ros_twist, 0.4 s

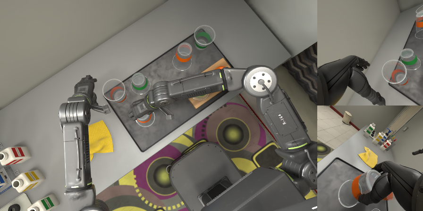R 526 102 122, 0 0 -100, 22 97 0, 58, tips 13 4 104, 18 75 105, 3 75 105, -10 71 102, -23 71 92. L 672 200 241, 0 0 -100, -90 44 0, 81, tips 13 11 103, 17 -89 104, 3 -90 105, -10 -90 102, -24 -88 86. Base. Camera 388 95 1025, 14 -7 -99, -57 -82 -2

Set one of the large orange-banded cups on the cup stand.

right_twist: {linear: {x: 0.002, y: 0.000, z: 0.114}, angular: {x: 0.00, y: 0.00, z: 0.00}}
right_gripper: {position: 0.043}
right_thumb: {thumb_x: 0.000, thumb_y: 0.000, thumb_z: 0.000}
right_index: {index_x: 0.000, index_y: 0.000, index_z: 0.000}
right_middle: {middle_x: 0.000, middle_y: 0.000, middle_z: 0.000}
right_ring: {ring_x: 0.000, ring_y: 0.000, ring_z: 0.000}
right_little: {little_x: 0.000, little_y: 0.000, little_z: 0.000}
left_twist: {linear: {x: 0.000, y: 0.000, z: 0.000}, angular: {x: 0.00, y: 0.00, z: 0.00}}
left_gripper: {position: 0.081}
left_thumb: {thumb_x: 0.000, thumb_y: 0.000, thumb_z: 0.000}
left_index: {index_x: 0.000, index_y: 0.000, index_z: 0.000}
left_middle: {middle_x: 0.000, middle_y: 0.000, middle_z: 0.000}
left_ring: {ring_x: 0.000, ring_y: 0.000, ring_z: 0.000}
left_little: {little_x: 0.000, little_y: 0.000, little_z: 0.000}
cmd_vel: {linear: {x: 0.000, y: 0.000}, angular: {z: 0.000}}
